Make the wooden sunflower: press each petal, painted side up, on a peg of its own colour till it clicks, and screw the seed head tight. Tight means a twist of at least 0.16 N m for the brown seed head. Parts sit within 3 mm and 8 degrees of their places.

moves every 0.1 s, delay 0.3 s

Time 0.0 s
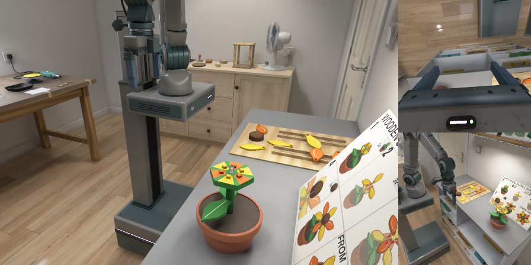C525 R459547439500600500542500591110e477451517

hold
B495500506
B483500519
B467499539
R498499501 B453498556
R499499501 B444497566
R501500500 B443496566
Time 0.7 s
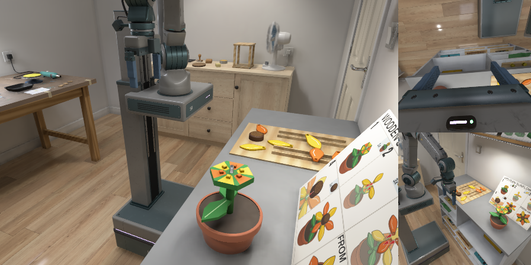C525 R459547441499600500539500592110e475451518

B448497560
B460498546
B475499526
R500500499 B491499508
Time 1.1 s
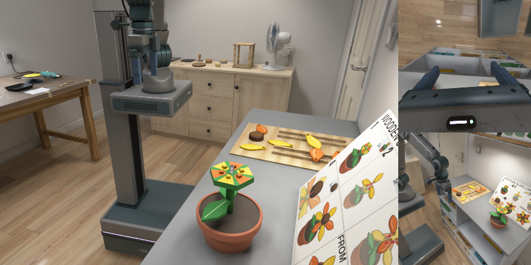C525 R458547450500600500521500598110e461451529

B500499491
B502499479
B501500468
R498500500 B500500457
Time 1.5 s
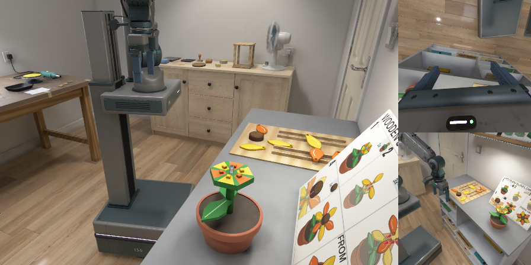C525 R456547454500600500515500599110e451451533

B500500446
B500499438
R499500500 B500499431
B499499425
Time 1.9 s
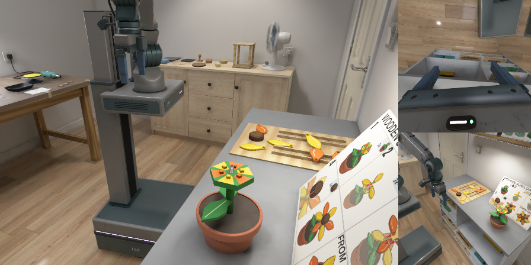C525 R446547451499600500524500597110e450451531

R499500500 B499499420
B500499416
B500499415
B500499417
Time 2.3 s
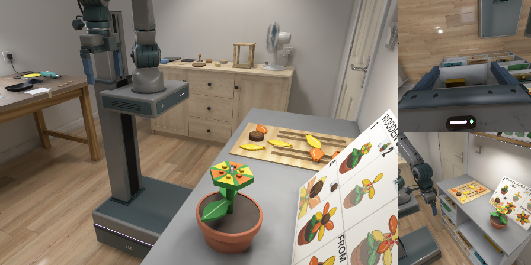C525 R424547449499600500543500590110e444451527

B500499420
B500499424
B499499430
B499499438
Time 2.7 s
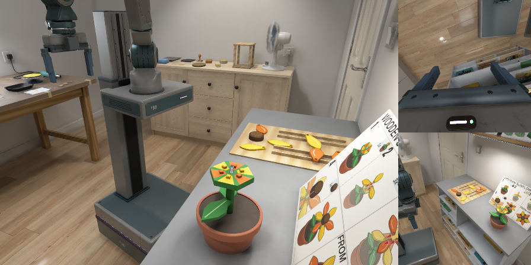C525 R397547453500600500563500577110e436451524

B499499446
R501500500 B500499456
B500499467
B500499480
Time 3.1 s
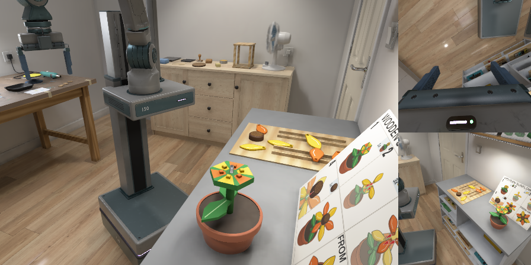C525 R377547461500600500577500564110e428451523

R501500499 B500499492
B504499505
B512499519
B523500537
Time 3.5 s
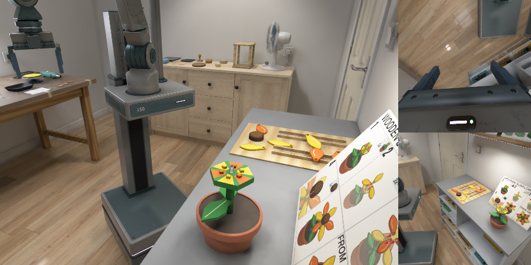C525 R369547465500600500582500557110e425451523

R502500498 B533501556
B541503571
R502500499 B547504580
B552505586
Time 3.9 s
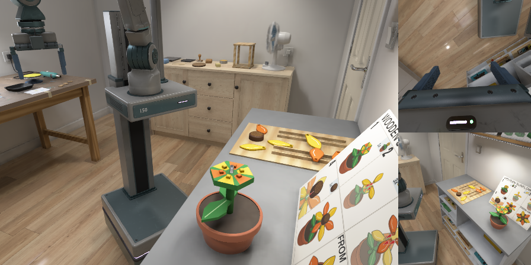C525 R377547457500600500580500560110e428451519

B554505587
B554505585
B551505580
R500499501 B547505573
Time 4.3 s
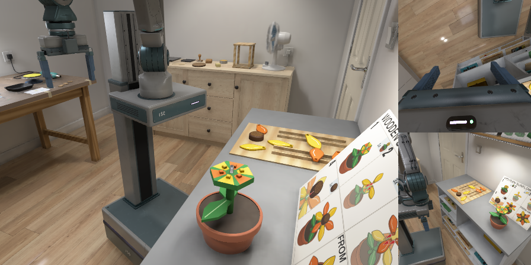C525 R412547434500600500566500575110e448451505

B541504563
B533504548
B523503533
R498500501 B513502516
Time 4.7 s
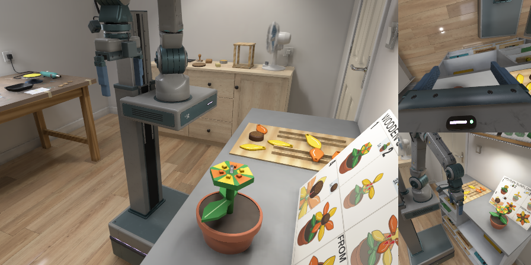C525 R453547418499600500548500588110e473451495

R497500501
hold
hold
hold
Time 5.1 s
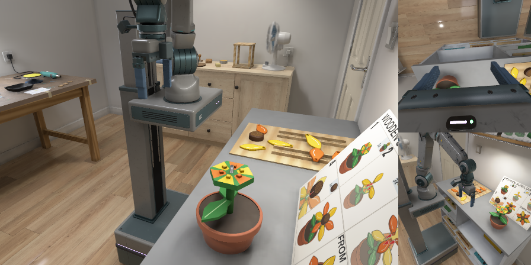C525 R470547414499600500540500592110e486451492

hold
hold
hold
R509492504501502500500 B500500500
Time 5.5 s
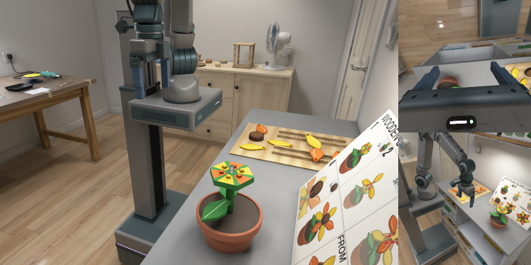C525 R469547414500600500540500591110e486451492

R520486508501505500495
R535495514501508499500
R546511518502510499496
R551521519503510499500
R552522519503510499496
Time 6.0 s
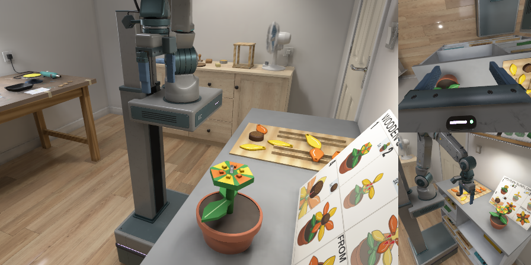C525 R474544416500600501545499589105e486450495

R552521521503510499500
R552521521502510499496
R552522520502510499500
R552521520503510500497
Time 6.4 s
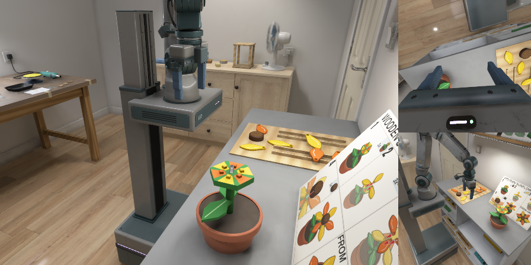C525 R495552424501600504557496582097e488449498

R552521520503510500500
R552521519502510499496
R551521520503510499500
R551521520503510499496
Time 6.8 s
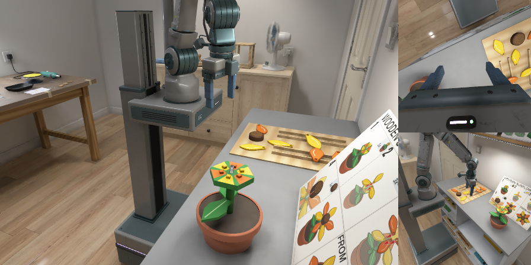C525 R517560433502600507568493573090e494450497

R552521520503510500500
R552521520503510500496
R552521520503511500500
R552521520503510499497
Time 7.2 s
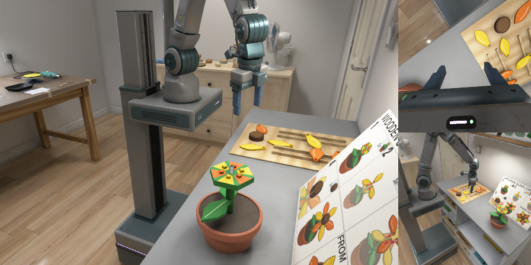C525 R538569441504599510578490562082e503453494

R552521520502510499500
R551521520502510500496
R551521520503510500500
R552521520503510500496
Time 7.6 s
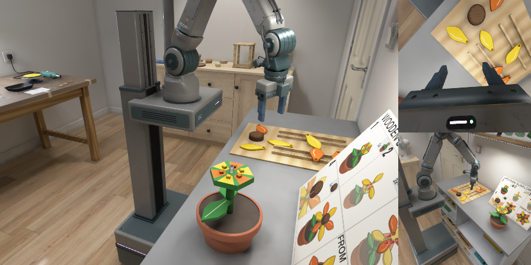C525 R560578449505599514586488549075e516458491

R552521520503510500500
R551521520503510500496
R551522519503510501500
R549522518503510501500
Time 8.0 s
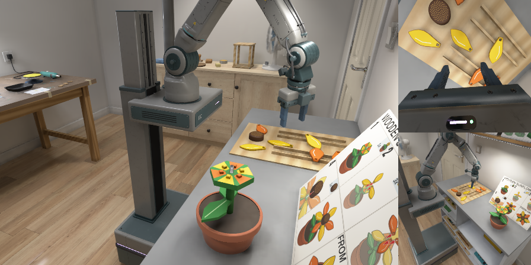C525 R581587457507598517593488535067e530465489

R539523515503509500500
R526522511502507500500
R512514505501504500500
hold
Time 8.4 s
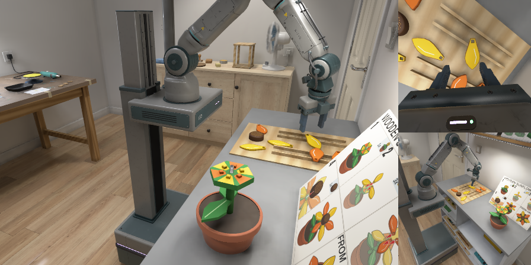C525 R602596465508598520597488521063e544476490

hold
R499499499
hold
hold
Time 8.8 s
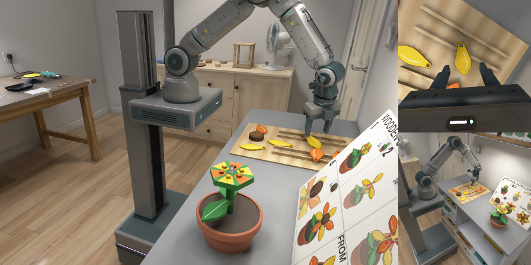C525 R606601467508598520598488516063e550482490

R500512499501500500497
R500523498
R501527500501499500500
R501521502
R500513502
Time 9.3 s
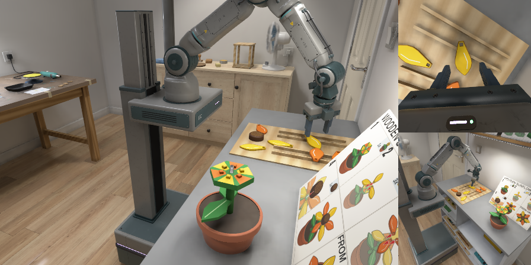C525 R606603467509597521598488516060e550483490

R500506501
hold
R500500500
R500500500500500500488
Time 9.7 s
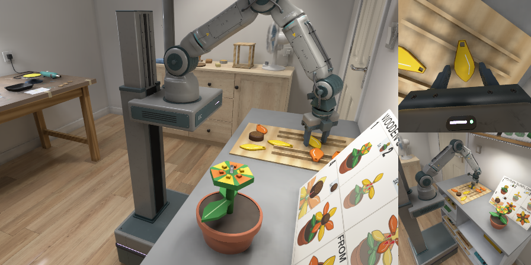C525 R607612467508597522598488517060e553488487

hold
hold
hold
R500500500500500500484
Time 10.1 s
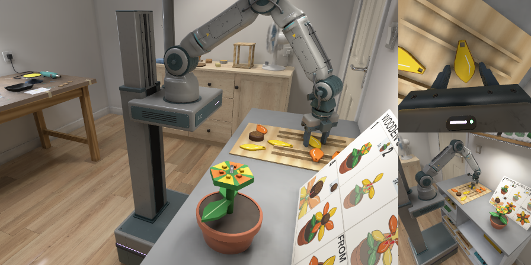C525 R607612467508597522598488517055e554489487

R500500501
hold
hold
R497486498500504501490
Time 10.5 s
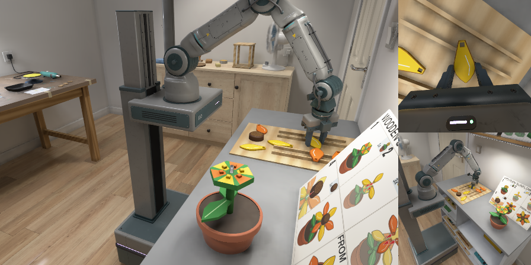C525 R607612467508597522598488517045e554489487

R492472494500509502500
R484471486500514503500
R477482479500517505500
R474489475501519505500
R474490475501519505500
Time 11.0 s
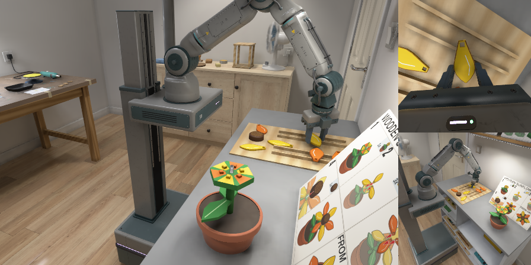C525 R605607466508597521599489511045e551485488

R473490476500518505500
R473490476500518505500
R473490476500519505500
R473490475500519505500
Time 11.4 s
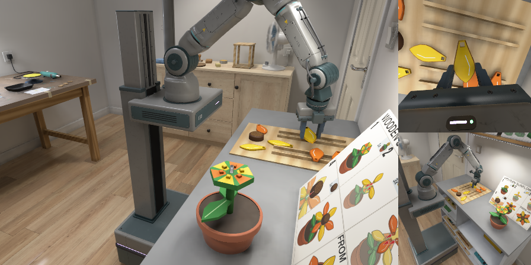C525 R595600457508598520599495485045e546480488

R473490475500519504500
R473490475500519504500
R473491475499518504500
R474490476499518504500
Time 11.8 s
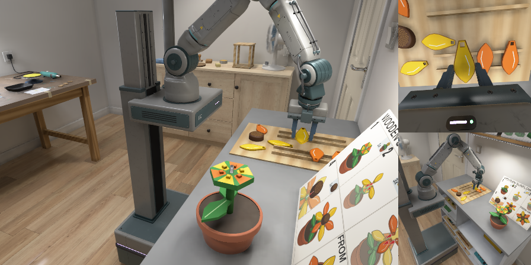C525 R584596447506598518591502460045e543477487

R473490476500519504500
R473490475500519504500
R473490475500519504500
R473490476499519504500
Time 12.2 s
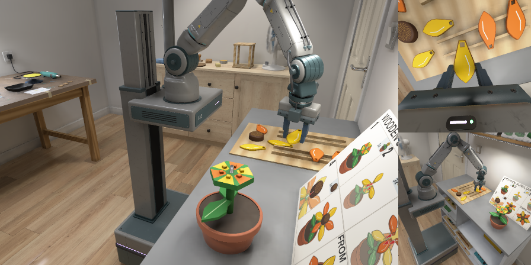C525 R573592437505599515577506437045e539474485

R473490476499519504500
R473490476499518504500e499502495
R474490475499518504500
R474490476499519503500
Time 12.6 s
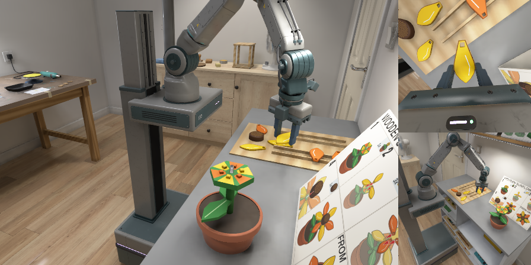C525 R562588427504599514556509418045e537473483

R473490476499519503500
R472490475499519503500
R473490475499519503500
R473490476499519503500
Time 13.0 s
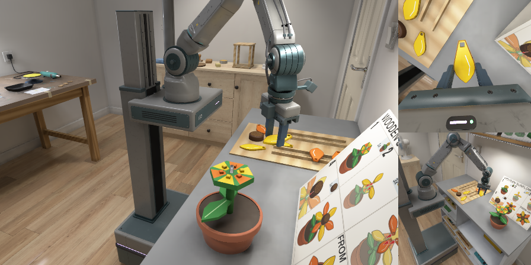C525 R551583417503599511532510406045e536474480

R473490475499519503500
R473491476499519503500
R473490475499519503500
R473490476499519502500
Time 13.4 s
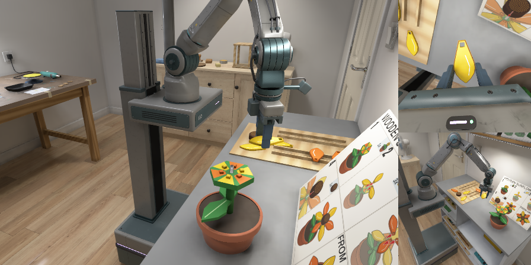C525 R540579407502600510505509401045e534475476

R473490475499519502500
R473490475498519502500
R474490476498519502500
R473490476498519502500
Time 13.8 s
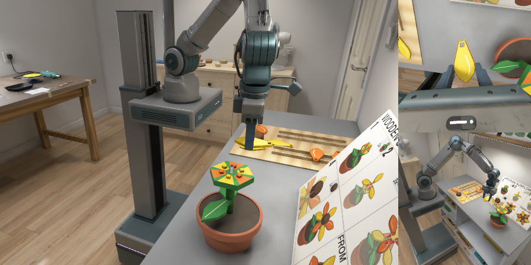C525 R528575397500600508477508403045e532477471

R473490476499519502500
R473491475499519502500
R474491476499519502500
R474492477498518502500
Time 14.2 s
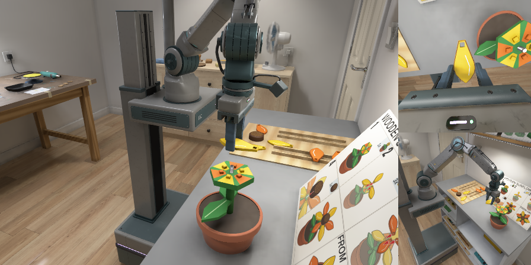C525 R517571387499600506451505413045e530481464

R479495482498516501500
R486499487499512501500
R493500493499507501500
hold
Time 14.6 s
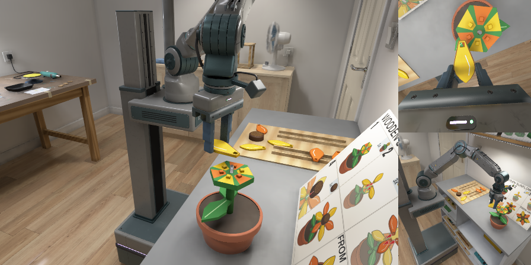C525 R506567377498600504429502429045e526485457

hold
hold
R501503501
R502506503500501500500
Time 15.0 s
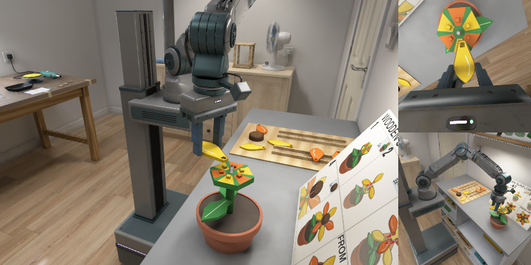C525 R502567373497600503421500438045e525487454

R502508504
R502508503500501500500
R501507502
R501506501
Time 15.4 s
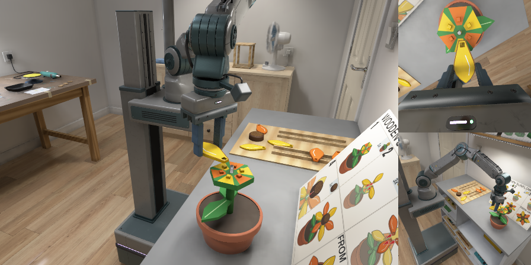C525 R503568374497600503421500438045e526487454

R501505500
R500504500
R500505500
R500505500
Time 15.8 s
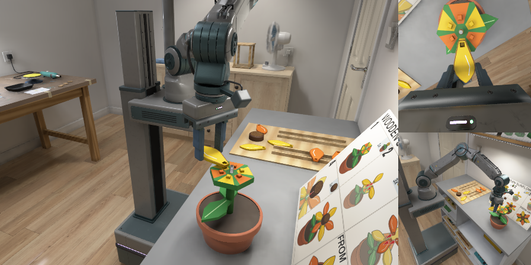C525 R503571375497600503421500439045e526488455

hold
hold
R500502501501500500510
hold
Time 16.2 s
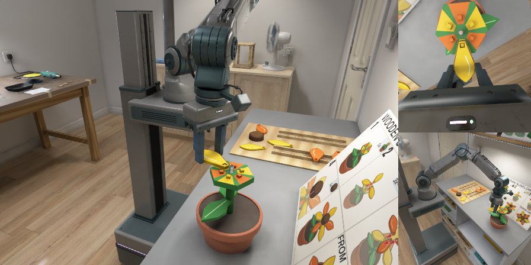C525 R503572374497600503421499439045e527488454

R500502500
hold
R500496500
R500489500
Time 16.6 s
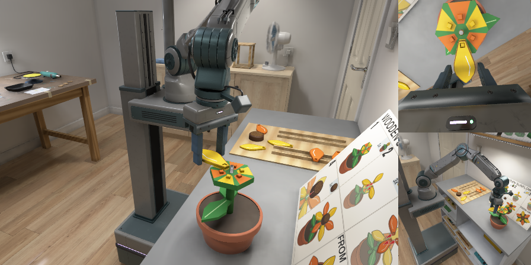C525 R503573375497600503421500439055e527489454

R503486496499500499500
R510491487
R515497480498501498460
R516500478498501498460
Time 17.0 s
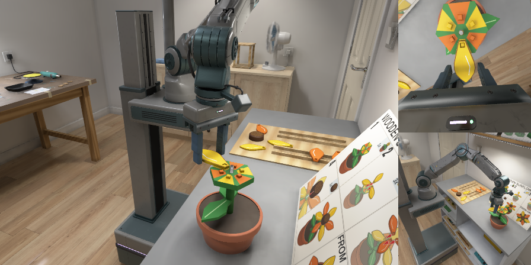C525 R503571375497600503421500439055e527488454

R512501483498501498463
R508505491
R503509497
R501511499e505507498
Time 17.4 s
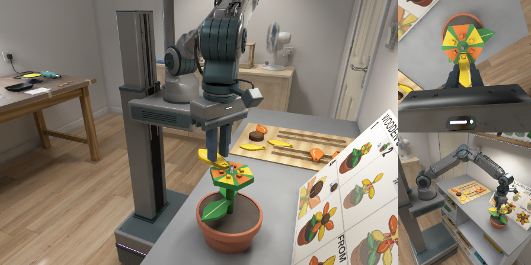C525 R508569368499600501420500440014e526491451

R500512500
R500517500
R500518500
hold
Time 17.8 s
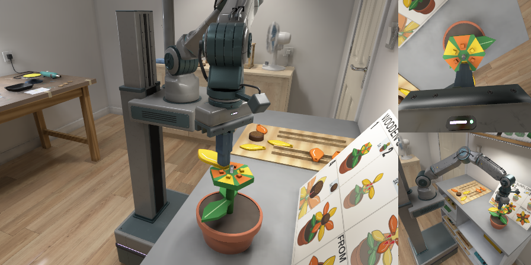C525 R511571365500600500420500440000e526494450

hold
R500504500
R501491501501499500510
R503483509500497500506
R507481520499495500500
